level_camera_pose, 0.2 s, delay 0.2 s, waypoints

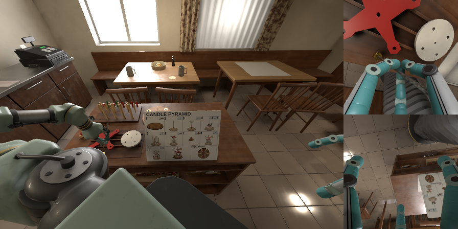R 391 278 98, 0 100 0, -80 0 60, 142, tips 0 -82 147, 71 41 147, -71 41 147. L -377 552 383, 17 98 12, 54 -19 82, 4, tips 0 10 147, 9 -5 147, -8 -5 147. Base. Head 37 42. Camera 669, 0 67 74, 100 0 0
R598569275500600500420500560142t500500500i500500500m500500500 L406638346517598512554481582004t500500500i500500500m500500500 B500500500 E500500

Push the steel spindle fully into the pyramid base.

L399634341535592519559463572004i499500500m499500500
